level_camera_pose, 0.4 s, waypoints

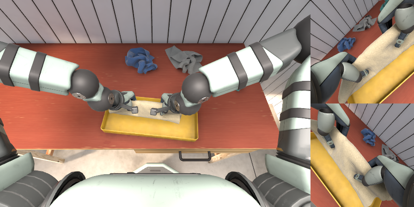R 28 536 249, -21 96 -20, -10 18 98, 0, tips 16 30 104, 17 44 106, 4 38 104, -10 42 100. L -85 537 258, 20 96 -21, -17 -17 -97, 0, tips 14 -35 102, 15 -47 105, 4 -43 103, -10 -45 100. Base. Head 0 62. Camera 1515, 0 88 47, 100 0 0
R507634312479596480490518598000t500500500i500500500m500500500r500500500 L479634315520596479483483403000t500500500i500500500m500500500r500500500 B500500500 E500500

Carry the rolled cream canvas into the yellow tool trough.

R509638310479595478490520597000t501529485i499480490m500494497 L481638312520595478483481403000t502478489i501516493m500506497 E501499
